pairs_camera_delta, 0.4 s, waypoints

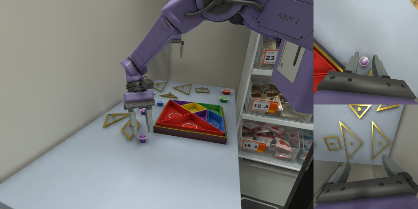R 95 -298 1063, -1 92 40, -100 -5 8, 94. L -46 82 566, 14 99 -7, -95 12 -30, 40. Base. Camera 355, 1 -92 -40

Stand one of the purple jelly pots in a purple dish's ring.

R: position x=+0 y=+0 z=+0 | L: position x=+0 y=+15 z=+8 rotation rx=+0.0 ry=+0.0 rz=+0.2 | base forward=+0 left=+0 turn_left=+0.0
